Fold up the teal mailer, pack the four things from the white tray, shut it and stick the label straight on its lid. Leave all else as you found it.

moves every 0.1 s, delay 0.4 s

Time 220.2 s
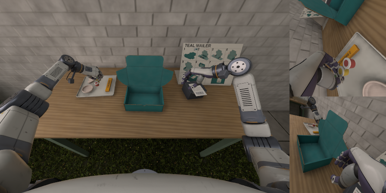C550 R556594351467595499437479575030t515524624i521569625m504570625r488570622l473572610e607602271 L411624397495591540401500487012t516469624i521443625m504439625r487445621l472444609e394572298 E500550

hold
hold
hold
L503477496
L508457491500498500500
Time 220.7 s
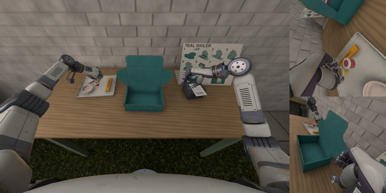C550 R556594351467595499437479575030t515524624i521569625m504570625r488570622l473572610e607602271 L411624398495591540401500487011t516469624i520444625m504440625r487445621l472445609e394572298 E500550

L519461480500495500500
L530483468500493500500e467497470
L539497461500491500500e469498468
L544499458500490500500
L547500455500490499500
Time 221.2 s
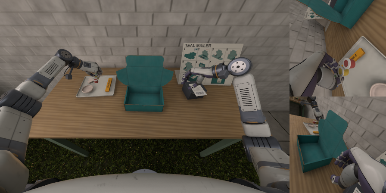C550 R556594350467595499437479575030t515524624i521569625m504570625r488570622l473572610e607602271 L413613395494591541401500485011t516469624i520444625m504440625r487445621l472445609e390569296 E500550

L546500454500490499500
L547499454500490499500
L546500455499489499500
L549500460499488499500t498490498m500505498
L552500466499488499500
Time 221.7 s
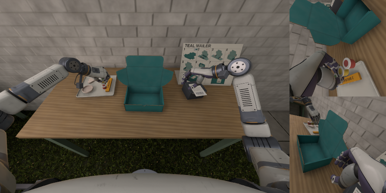C550 R556595351467595499437479575030t515524624i521569625m504570625r488570622l473572610e607602271 L433611375487591539405499469011t516469624i520444625m504440625r487445621l472445609e376568282 E500550

L557500478500487500500
L561500491500486500500
L563502502500485500500e553517545
L562506507500485500500
L547520510500489500500
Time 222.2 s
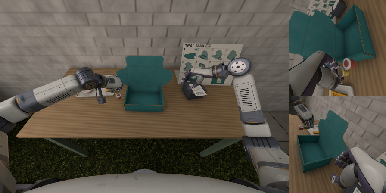C550 R556595351467595499437479575030t515524624i521569625m504570625r488570622l473572610e607602271 L458612355480591536413500451012t515469624i520444625m504440625r487445621l472445609e376570281 E500550

L527540513500494499500
L509550512
L500545506
L499534502500500500500
L500523500
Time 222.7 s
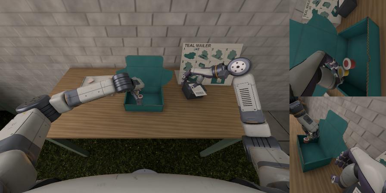C550 R556595351467595499437479575030t515524624i521569625m504570625r488570622l473572610e607602271 L485617356472591530426500432011t515469625i520444625m504440625r487445621l472445609e400580300 E500550

L500514500t498493498i500504499m500504498r501500500
L499508499
L499504500t499497499i500502499m500502499
L499501500t500499500i500499500m500499500r499500500
Lt500502500i500496500m500498500r499498500l500497500
